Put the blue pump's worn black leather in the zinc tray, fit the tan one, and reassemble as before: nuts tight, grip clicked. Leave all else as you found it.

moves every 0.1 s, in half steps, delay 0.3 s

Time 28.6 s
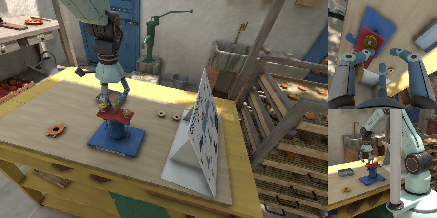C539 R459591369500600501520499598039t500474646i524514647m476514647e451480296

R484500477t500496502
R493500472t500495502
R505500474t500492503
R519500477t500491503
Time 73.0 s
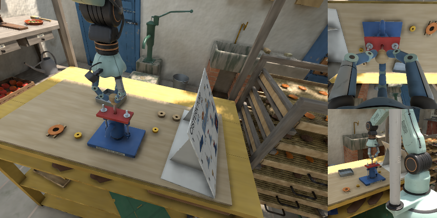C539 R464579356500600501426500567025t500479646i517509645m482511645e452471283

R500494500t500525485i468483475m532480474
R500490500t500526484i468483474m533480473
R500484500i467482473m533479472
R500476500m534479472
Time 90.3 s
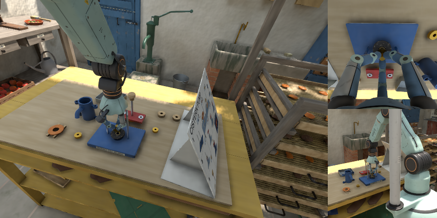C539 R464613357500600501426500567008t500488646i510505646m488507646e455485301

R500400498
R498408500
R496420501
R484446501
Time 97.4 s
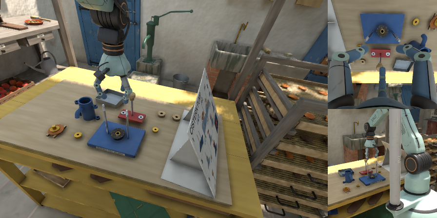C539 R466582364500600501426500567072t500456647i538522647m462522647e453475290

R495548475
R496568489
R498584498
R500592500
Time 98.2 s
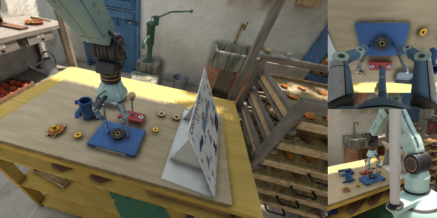C539 R464604356500600500426500567072t500456647i538522647m462522647e454480296

R500550500t500507498i491495498m509495498
R500528500t500506500i495497500m505497500
R500508500t500505500i496498500
Rt500504501i497498501m499501501
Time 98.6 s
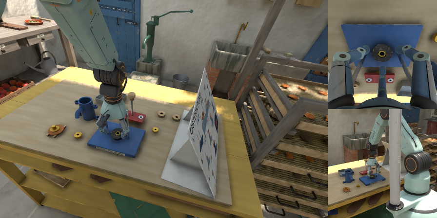C539 R464621357500600500426500567066t500459647i535520647m465521647e456489305

R500500500t500503499i495497499m505497499
Rt500509497i488493496m514492495
Rt500514495i482490493m521488492
Rt500514495i482490492
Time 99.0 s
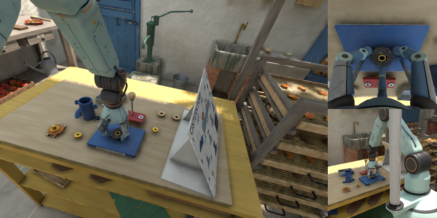C539 R464625357500600501426500567055t500465647i530517647m468519647e456491307

R500498500i482490493
R500494500
R500484500
R500474500
R500460500
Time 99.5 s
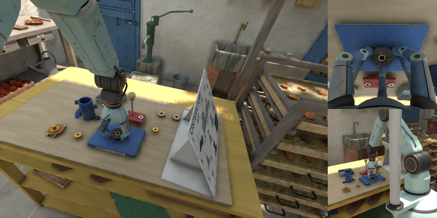C539 R464625357500600501426500567051t500466646i529516646m471517646e456491307

R500446498
R500422500
R500404500
R500394500
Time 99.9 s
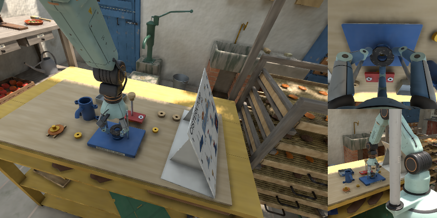C539 R464618357500600501426500567051t500466646i529516646m471517646e456488304

R500394500
R500400500
R499416504
R490442520
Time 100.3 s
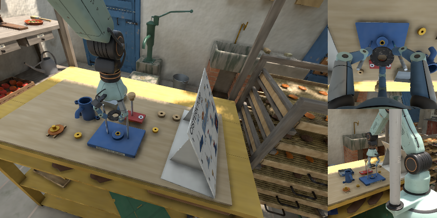C539 R464596356500600501426499567051t500466646i529516646m471517646e454478293

R480466539
R468492563502500500500
R456510581508500500500
R450520590515500497500
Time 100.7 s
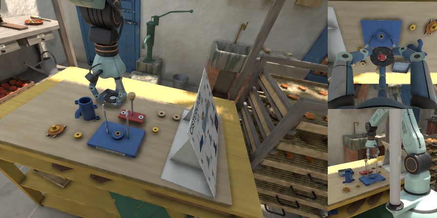C539 R463580359500600501426499567051t500466646i529516646m471517646e452472285

R450522592522500494500
R448524594525500495500i482491494m518488493
R448524594525500495500
R450524592519500497500
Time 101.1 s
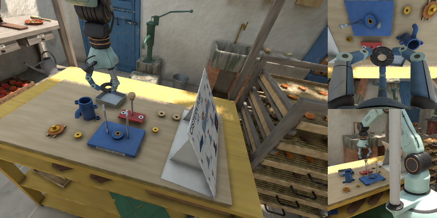C539 R453582377502600508426496567051t500466646i529516646m471517646e449478294

R453524587511500498500
R461520574506500499500
R471514554
R485508528
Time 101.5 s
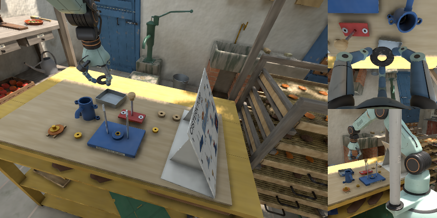C539 R442586398505597522426489566051t500466646i528517646m470517646e443486304

R494504511m519489492
hold
hold
hold
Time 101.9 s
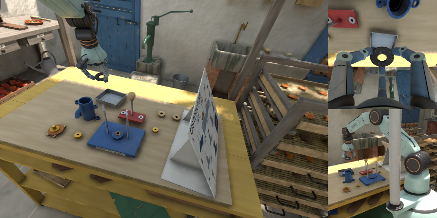C539 R437589407505597523426488566051t500466646i528517646m470517646e440496312

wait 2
R503522517500502500500
R503548535502506502500
R505570550502508502500
R506578556502510502500m519490493
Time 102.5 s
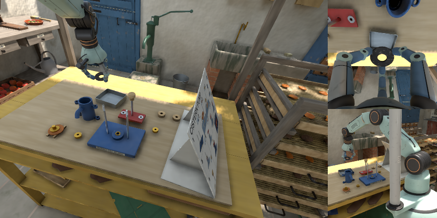C539 R437589408505597524426488566051t500466646i528517646m470517646e440496312

R506576546502508502500
R504572533502506500500
R503572519
R501576506
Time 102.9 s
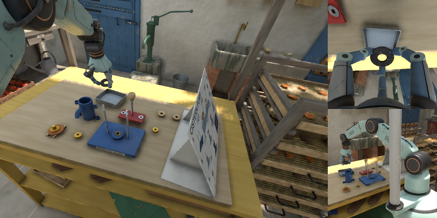C539 R438605419505597523431486571051t500466646i528517646m471517646e440511322

R500564500
R500546500
R500534500
R500526500t500510497i486493495m515492495
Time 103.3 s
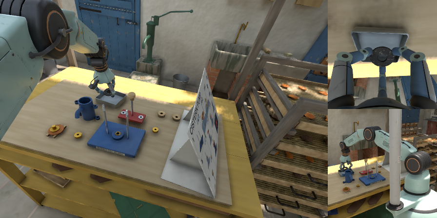C539 R438621422505597524432486572051t500466646i529517646m471517646e440525327

R500516500t500503499i495497499m505497499
Rt500499500i501500500m499500500
Rt500497500i503502500m497501500
Rt500497500m498502500
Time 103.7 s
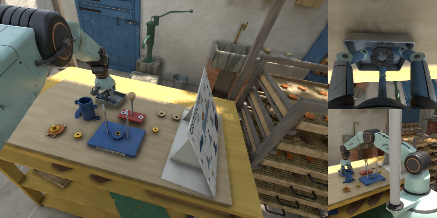C539 R438628422505597524432486572052t500466646i529517646m471517646e440529329

hold
Ri502501500m499501500
Ri502501500m498501500
Rt500499500
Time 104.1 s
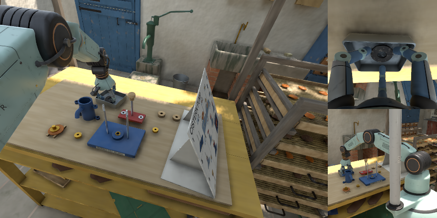C539 R438628422505597524432486572058t500462646i532518646m468519646e440530329

hold
Rm499500500
R500496500
R500474500
R498450498t500495500i505503500m496502500
R492438486
R483438472
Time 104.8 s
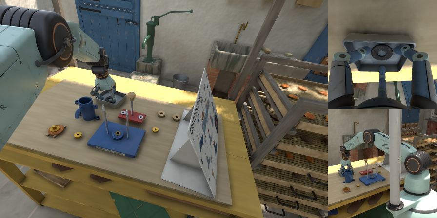C539 R438628422505597524432486572062t500461646i533519646m466520646e440530329

R470438454498498500500
R459438437
R451442426498496500500
R448450419
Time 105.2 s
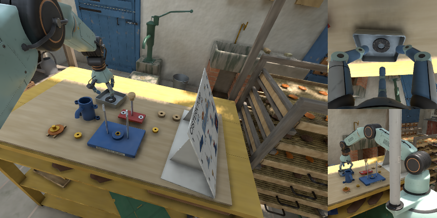C539 R436616419505597525432485572071t500457646i538522646m463522646e439518325

R447464417492496500500
R443476416483496503500
R441488413477496504500
R441498413473496505500
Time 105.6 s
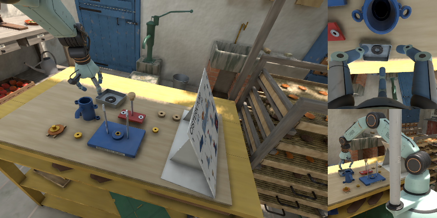C539 R426603403505597524430486570072t500456646i538522646m462522646e435499314

R441508413475496505500
R443520414479498504500
R446532419487498502500
R453544428494496501500
